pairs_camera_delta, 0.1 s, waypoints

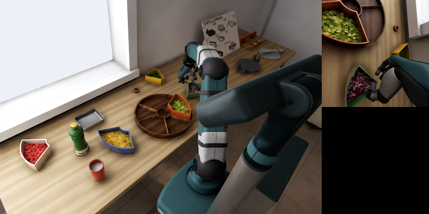R 173 -147 1255, 53 50 68, -84 22 50, 14, tips 17 27 106, 17 67 108, 6 44 74. Camera 1645, 7 -72 -69

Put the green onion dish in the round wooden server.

position x=-2 y=+15 z=+28 rotation rx=-11.0 ry=-0.3 rz=-0.8 grip=-1 thumb thumb_x=+0 thumb_y=+1 thumb_z=+0 index index_x=+0 index_y=-1 index_z=+0 middle middle_x=+0 middle_y=+0 middle_z=-1
